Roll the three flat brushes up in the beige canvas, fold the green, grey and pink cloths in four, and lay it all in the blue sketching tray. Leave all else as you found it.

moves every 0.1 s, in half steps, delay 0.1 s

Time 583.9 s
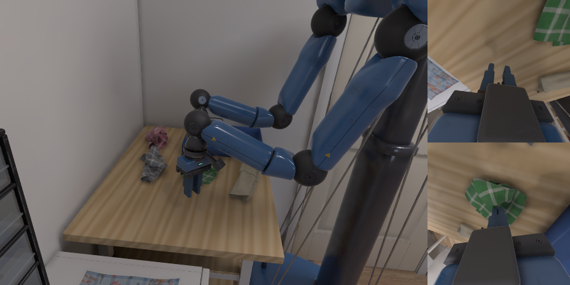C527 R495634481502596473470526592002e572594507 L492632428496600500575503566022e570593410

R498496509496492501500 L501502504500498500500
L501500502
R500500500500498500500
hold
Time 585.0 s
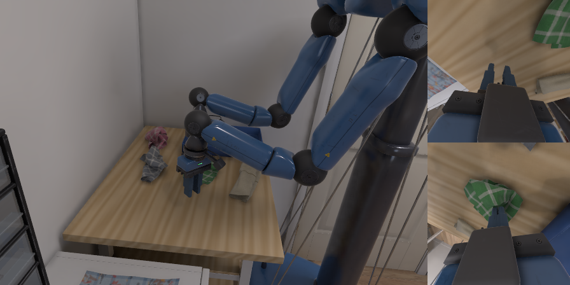C527 R494634483503595470463529588002e571593508 L493632429496600500574503567022e570593410

L492514562501492498500
L492518570501492498500
L492520570499492498500
L491522567499492498500
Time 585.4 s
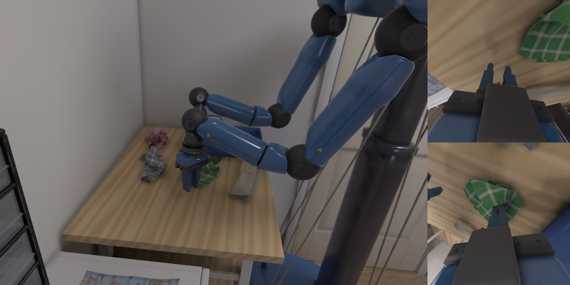C527 R494634483503595470463529588002e571593508 L491636442498600500571501571025e566591415

L495522551501494498500
L497520534501496498500
L498520517
L501522504
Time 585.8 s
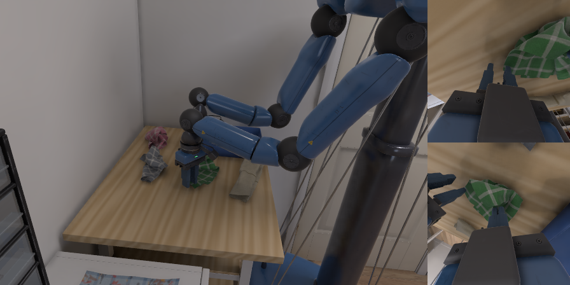C527 R494634483503595470463529588002e571593508 L489640453500600500567500574025e562588420

L502522499
L499516498
L500508500
L499502498
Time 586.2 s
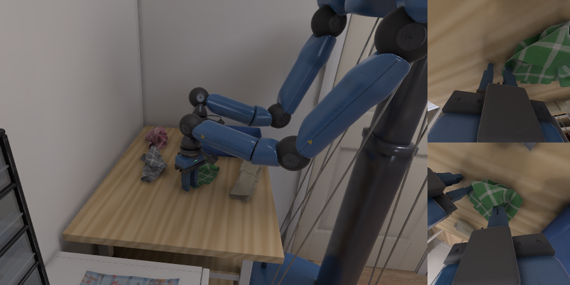C527 R495634483503595470463529588002e571593508 L489645454501600500567500574025e562588421

L497502495
L491502490
L485502481
L479502476
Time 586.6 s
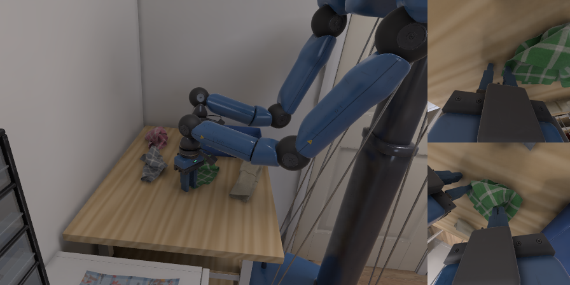C527 R495634483503595470463529588002e571593508 L488645453500600500567500574025e561588420

L477502475
L479502475
L482502478
L488500485
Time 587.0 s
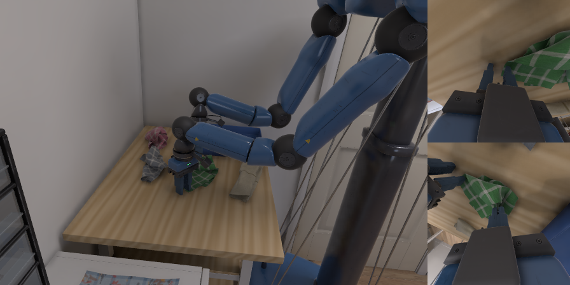C527 R495634483503595470463529588002e571593508 L484645448501600500567499574025e558587419

L494494491
L499484498
L506484507
L514490515
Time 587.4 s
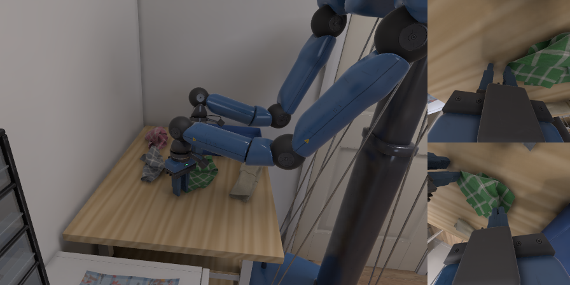C527 R494634483503595470463529588002e571593508 L482643446500600500567500574025e557586419

L517494518
L517496516
L511498510
L503498503
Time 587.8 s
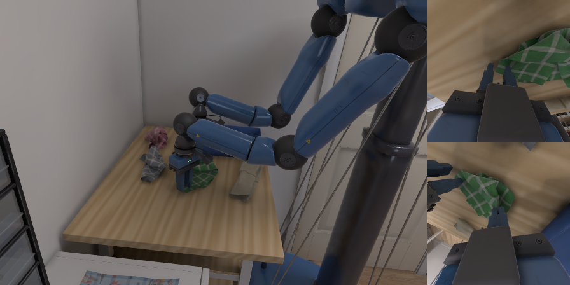C527 R495634483503595470463529588002e571593508 L485642449500600500567500574025e559587420

hold
L500500500
hold
L501504502502502499500
L502508501503504497500
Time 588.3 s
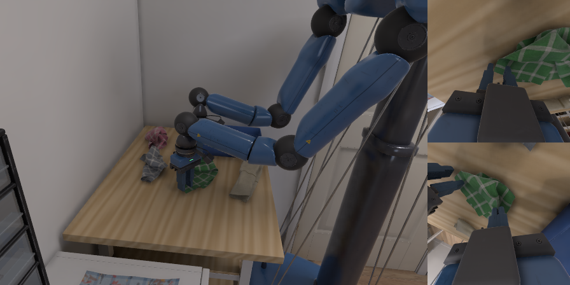C527 R494634483503595470463529588002e571593508 L486642450500600500567500574025e560587420

L502510499503506497500
L502510499503508497500
L502510501503508497500
L501506502503506497500
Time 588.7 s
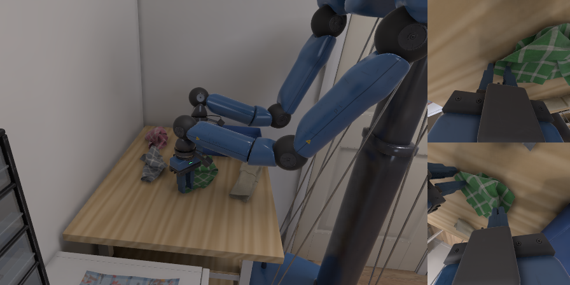C527 R494634483503595470463529588002e571593508 L486644450503600503571496570025e559587419

hold
hold
L502502499
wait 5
L500504500
hold
hold
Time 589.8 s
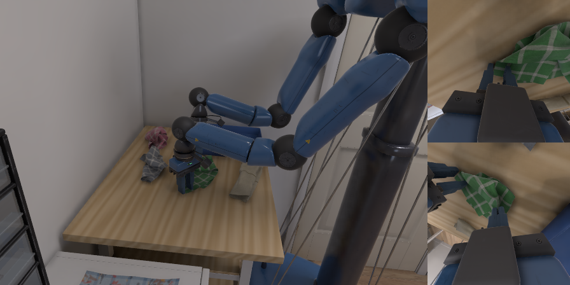C527 R495634483503595470463529588002e571593508 L486645450504600504572494569025e558587419

L500502500
L502502499500500500496
L502502501
L503502503500500500496
L505502503
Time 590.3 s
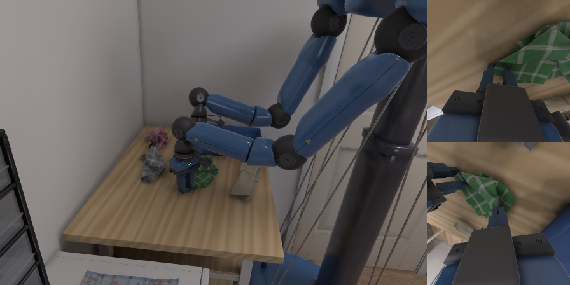C527 R494634483503595470463529588002e571593508 L486645450504600504572494569025e559587419

L505502503
L503502503
L503502503
L503502503498500501496
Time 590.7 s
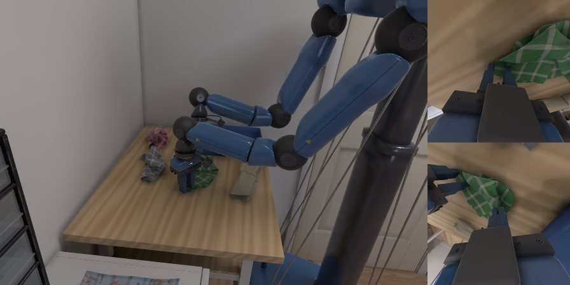C527 R495634483503595470463529588002e571593508 L487645451504600504572494569021e559587419

L503502503
L503502503501500502496
hold
L502502501500500500496
